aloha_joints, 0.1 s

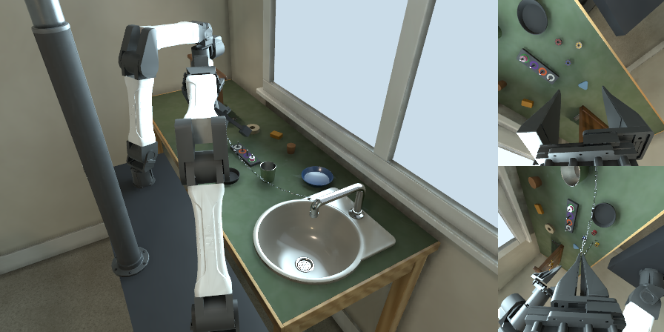R joints 68 43 43 57 94 -43, 304 204 1019, 29 53 -80, -87 -20 -45, 3. L joints -28 12 86 83 90 24, 317 419 1002, -1 0 -100, -79 61 1, 75. Camera -31 -626 1538, 36 72 -59, 89 -46 -2
[-0.495, 0.205, 1.498, 1.446, 1.576, 0.424, 1.00, 1.194, 0.744, 0.754, 0.997, 1.641, -0.745, 0.04]

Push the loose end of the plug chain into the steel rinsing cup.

[-0.495, 0.205, 1.498, 1.446, 1.576, 0.424, 1.00, 1.143, 0.759, 0.755, 1.014, 1.640, -0.794, 0.01]
